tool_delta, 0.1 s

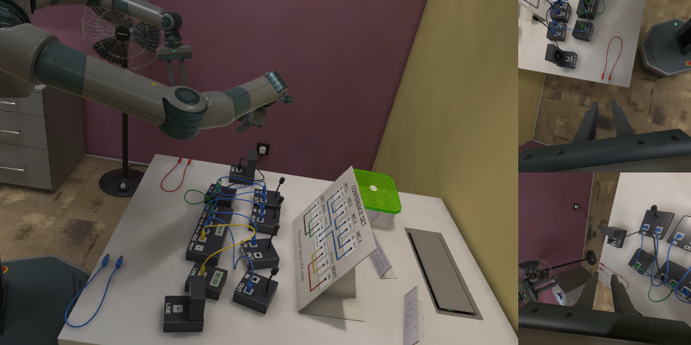R 34 625 1355, -27 77 58, 5 62 -79, 30. L -226 671 1708, 20 96 -18, -95 15 -28, 30. Base. Camera 949, 8 51 86, 99 -15 0

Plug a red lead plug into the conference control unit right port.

R494482520507509463500 L503508533504466514500 B500500500
